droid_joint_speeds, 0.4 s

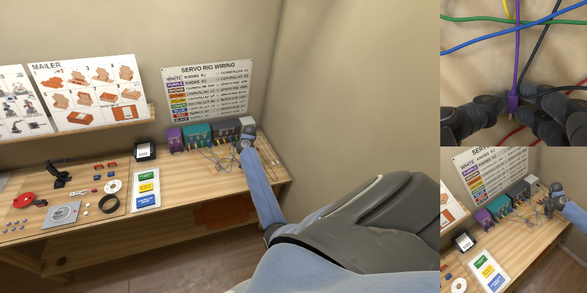R joints 11 13 19 89 30 -106 13, 667 -589 29, 1 0 -100, 44 -90 0, 7, tips 0 -16 177, 15 13 178, -15 13 178. Torso joints 926. Base. Head -34 45. Camera 123 -52 944, 59 -39 -71, -55 -83 0

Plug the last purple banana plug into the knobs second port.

[0.00, -0.01, 0.01, -0.02, 0.00, 0.03, -0.01, 0.94, 0.000, -0.036, 0.010, 0.000, 0.035, 0.008, 0.000, 0.036, 0.007, 0.000, 0.000, 0.000, 0.000, 0.00, 0.00]
